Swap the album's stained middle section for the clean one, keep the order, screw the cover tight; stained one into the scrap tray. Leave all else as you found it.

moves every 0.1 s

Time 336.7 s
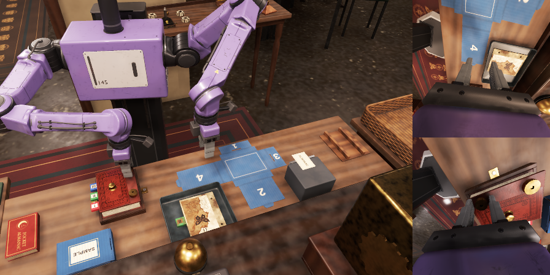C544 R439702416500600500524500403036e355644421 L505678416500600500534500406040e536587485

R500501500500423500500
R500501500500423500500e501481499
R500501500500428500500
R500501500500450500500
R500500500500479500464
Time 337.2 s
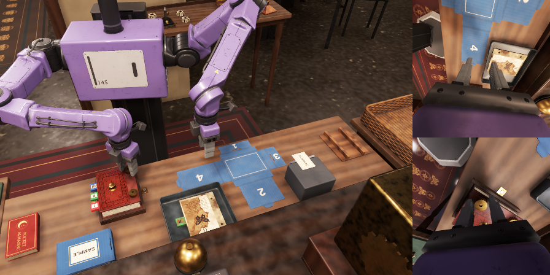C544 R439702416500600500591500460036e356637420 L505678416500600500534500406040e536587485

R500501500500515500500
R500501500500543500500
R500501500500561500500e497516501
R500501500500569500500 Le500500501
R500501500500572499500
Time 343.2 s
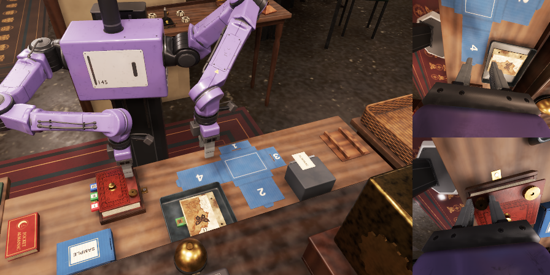C544 R439703416500600500537500407036e355643421 L505678416500600500534500406040e536587485

R500501500500423500500
R500501500500427500500
R500501500500450500500
R500501500500479500464
R500501500500514500500e499504499
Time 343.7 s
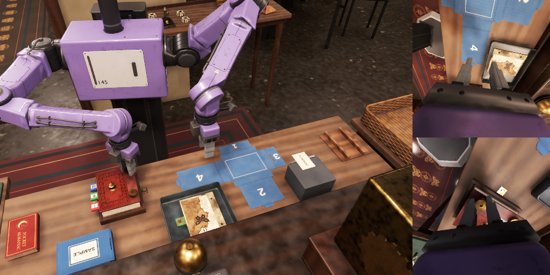C544 R439703416500600500589500454024e356636420 L505678416500600500534500406040e536587485

R500501500500541500500
R500501500500559500500
R500501500500567499500
R500501500500570499500e499518501
R500501500500570499500
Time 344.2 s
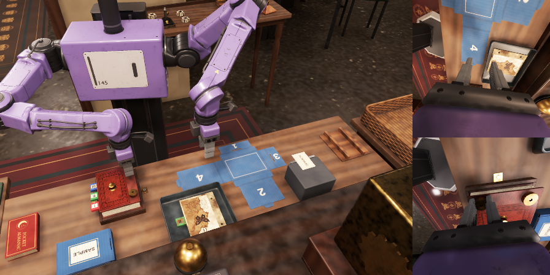C544 R439703416500600500530500404024e356641420 L505678416500600500534500406040e536588485

R500501500500570499500
R500501500500570499500
R500501501500570499500e499520503
R500501501500570499500
R500501501500570499500
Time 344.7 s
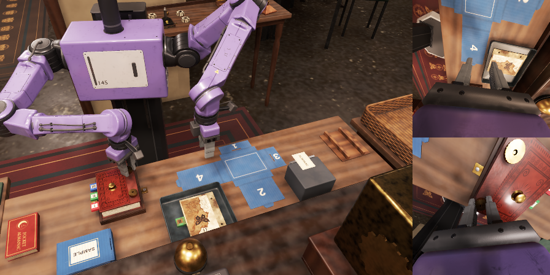C544 R439703416500600500440500420024e355649421 L505678416500600500534500406040e536587485

R500501501500570500500
R501501501500570500500e502521504
R501501501500570500500
R501501501500570500500
R500501500500570500500
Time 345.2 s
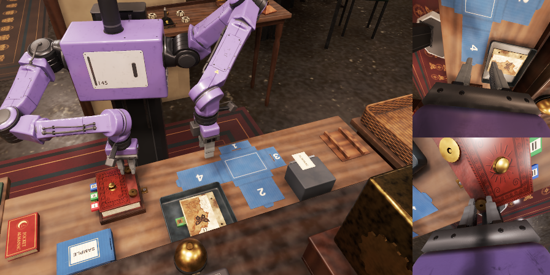C544 R439703416500600500400500502024e356657423 L505678416500600500534500406040e536588485

R500501500500570500500
R501501500500569500500
R501501500500562500500
R501501501500554500500e505516506
R501501501500547500500
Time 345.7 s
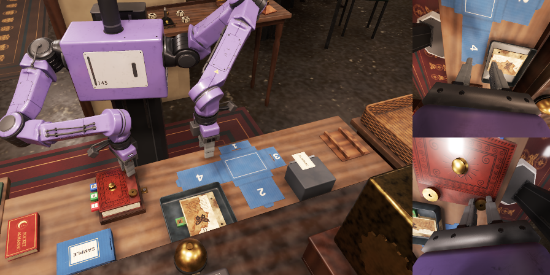C544 R439703416500600500436500577024e357665425 L505678416500600500534500406040e536588485

R501501501500541500500
R501501501500529500500
R501501501500517500500
hold
hold
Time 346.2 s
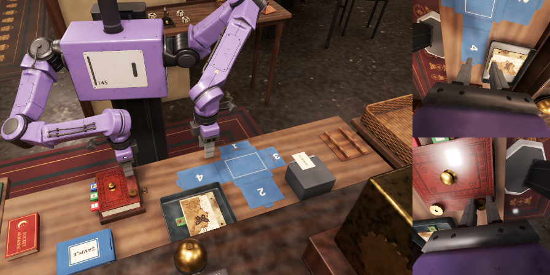C544 R439703416499600500463500593024e358668427 L505678416500600500534500406040e536588485

hold
hold
R501501500500500499516
hold
hold
R500501500500500500500
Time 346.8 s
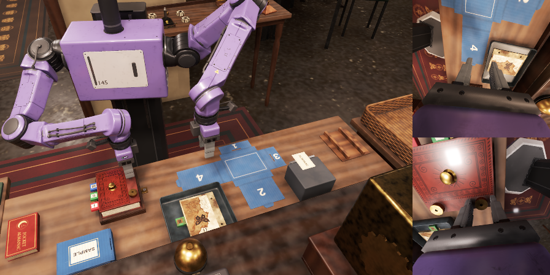C544 R439703416500600500463500593040e358668427 L505678416500600500534500406040e536588485

R500497500
R500489501
R498475500
R495460499
R487449496
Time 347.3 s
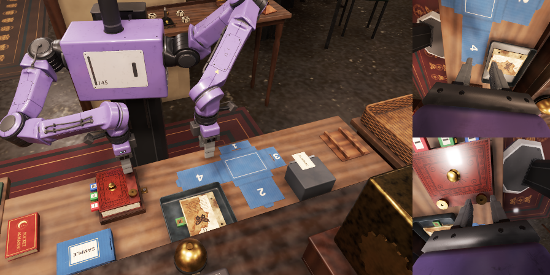C544 R438694416500600500463500593040e358665425 L505678416500600500534500406040e536588485

R477443493
R468444489
R462449487
R464458488e470464499
R470468490
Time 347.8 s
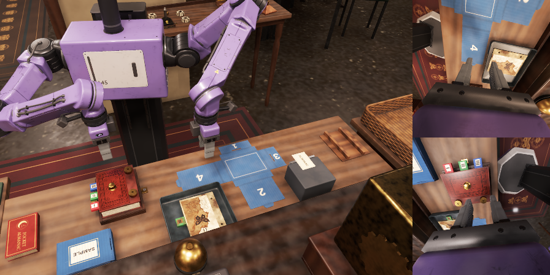C544 R426674411500600500463500593040e349651422 L505678416500600500534500406040e536588485

R480479494
hold
hold
R498500499
hold
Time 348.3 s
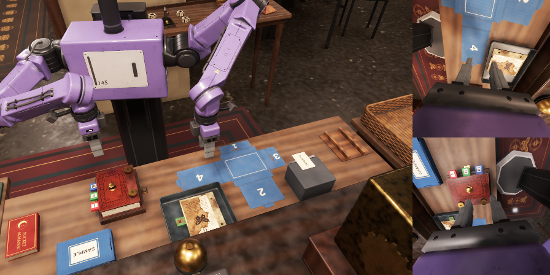C544 R422670410500600500463500593040e345646423 L505678416500600500534500406040e536588485

hold
R500501500
hold
hold
hold
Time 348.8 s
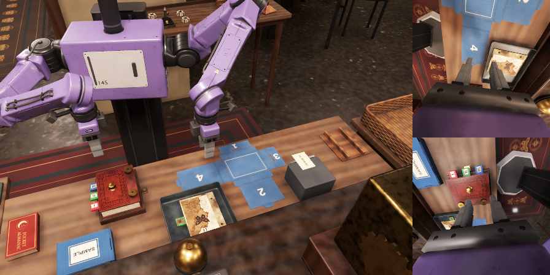C544 R422670410500600500463500593040e345646423 L505678416500600500534500406040e536588485

hold
hold
hold
hold
hold
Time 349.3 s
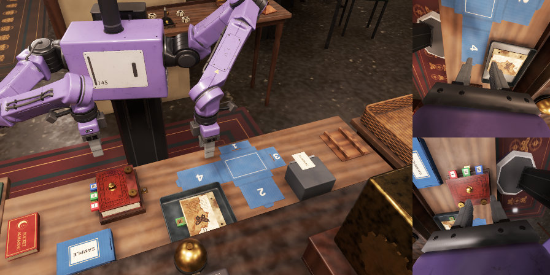C544 R422670410500600500463500593040e345646423 L505678416500600500534500406040e536588485

done
